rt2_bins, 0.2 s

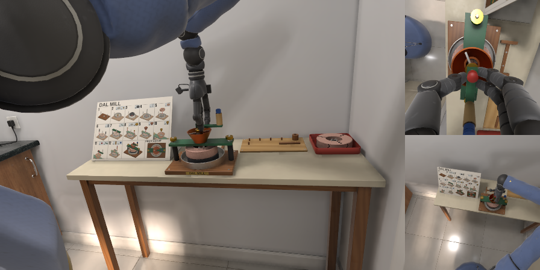R 547 -697 172, 3 0 -100, 72 -69 2, 16, tips 0 -22 176, 15 17 178, -15 17 178. Base. Camera -239 -252 428, 83 -46 -32, -52 -85 -12

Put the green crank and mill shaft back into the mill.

0 128 128 128 128 128 128 227 128 116 132 128 139 131 128 139 131 128 128 128
